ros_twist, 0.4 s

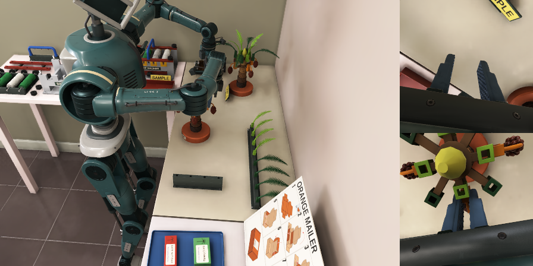R 392 105 1034, -14 0 -99, -2 100 0, 10. L 378 414 1011, 0 1 -100, 45 -89 -1, 35. Base. Camera 429 -978 1823, -5 75 -66, 100 7 0

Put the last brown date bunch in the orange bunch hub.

right_twist: {linear: {x: 0.000, y: 0.000, z: 0.009}, angular: {x: 0.00, y: -0.02, z: 0.00}}
right_gripper: {position: 0.025}
left_twist: {linear: {x: 0.000, y: 0.000, z: 0.000}, angular: {x: 0.00, y: 0.00, z: 0.00}}
left_gripper: {position: 0.035}
cmd_vel: {linear: {x: 0.000, y: 0.000}, angular: {z: 0.000}}
